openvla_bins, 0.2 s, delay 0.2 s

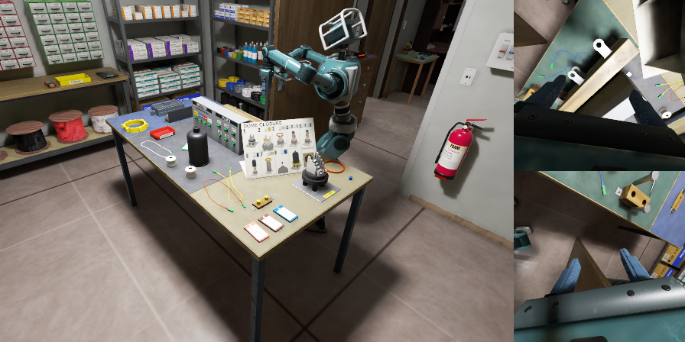R 126 -606 2101, -37 70 61, -90 -42 -6, 69. L 58 -470 1699, -3 84 55, -30 51 -80, 110. Base. Camera 884, 3 -84 -55

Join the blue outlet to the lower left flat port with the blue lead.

118 163 120 106 172 173 45 128 128 128 128 128 128 255 128 128 128
